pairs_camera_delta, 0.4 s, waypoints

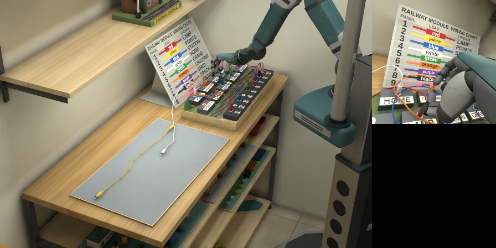R 124 -207 2487, -44 77 47, -48 -64 60, 8, tips 17 30 106, 18 63 107, 6 43 74. Base. Camera 2102, 0 -85 -52

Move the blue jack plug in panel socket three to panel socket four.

position x=+30 y=+5 z=-19 rotation rx=+17.8 ry=-7.1 rz=-19.9 grip=+1 thumb thumb_x=+0 thumb_y=+0 thumb_z=+0 index index_x=+0 index_y=+1 index_z=+0 middle middle_x=+0 middle_y=+0 middle_z=+0
